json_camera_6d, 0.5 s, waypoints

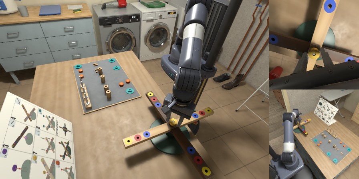R 165 133 636, -2 74 68, -84 -38 38, 39. Base. Camera 636, 2 -74 -67
{"arm": {"position": [0.165, 0.133, 0.636], "rotation": [-0.537, 0.563, -0.628, -0.844, -0.377, 0.382], "gripper": 0.039}, "base": [0.000, 0.000, 0.000]}

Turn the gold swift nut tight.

{"arm": {"position": [0.165, 0.133, 0.635], "rotation": [0.470, 0.605, -0.642, -0.882, 0.303, -0.361], "gripper": 0.039}, "base": [0.000, 0.000, 0.000]}
